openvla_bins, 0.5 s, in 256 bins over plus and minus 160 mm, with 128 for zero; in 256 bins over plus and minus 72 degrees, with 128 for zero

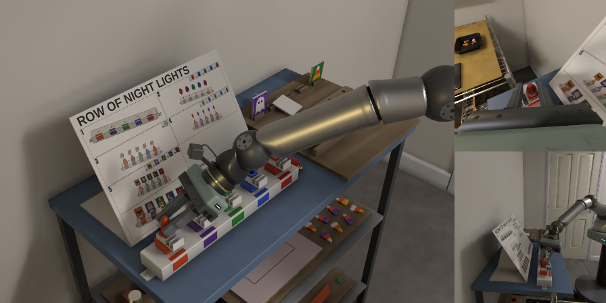R -121 142 1035, -76 65 7, -41 -56 72, 30. Base. Camera 1703, 0 -80 -61

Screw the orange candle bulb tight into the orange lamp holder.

129 127 130 127 107 112 41 128 128 128
